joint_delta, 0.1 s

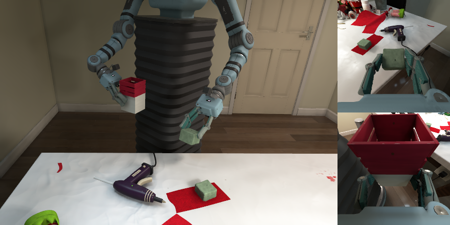R joints 27 -7 34 52 -79 63, 351 44 95, -18 83 -53, 98 21 0, 77. L joints -16 30 74 -52 5 -98, 385 416 95, 87 5 -49, 6 -100 0, 55. Torso joints 483. Camera 987 814 485, -69 -59 -42, -66 75 5

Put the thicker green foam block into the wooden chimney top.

R500500501500499500489 L491537517381581607499
